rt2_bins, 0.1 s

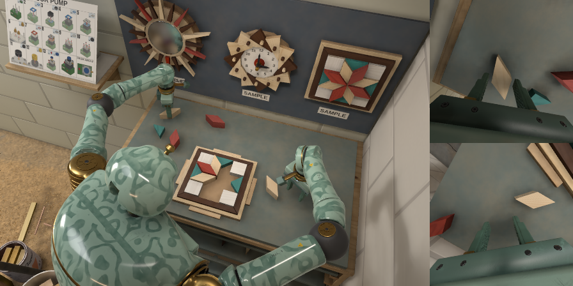R 578 -182 112, 0 0 -100, 16 99 0, 47. L 561 478 60, 0 0 -100, -69 -72 0, 51. Base. Camera -41 -374 1136, 45 42 -79, 70 -72 1

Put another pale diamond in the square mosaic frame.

0 128 128 128 128 128 128 146 128 128 128 128 128 128 137 128 128 128
